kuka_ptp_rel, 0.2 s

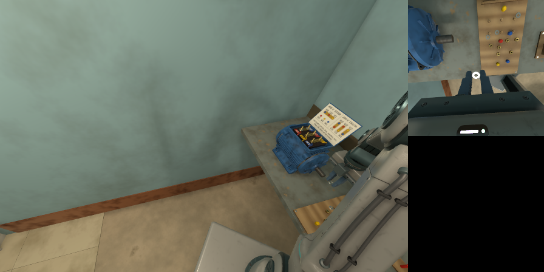R joints 6 21 -19 116 9 45 23, 462 -167 183, -1 0 -100, -80 -59 1, 17. Torso joints 545. Base. Camera -3 181 749, 64 26 -73, 38 -92 0

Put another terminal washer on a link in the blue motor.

PTP_REL {A1 -1.79, A2 1.96, A3 0.47, A4 -7.94, A5 -0.26, A6 5.99, A7 3.35}
GRIP(0.0)
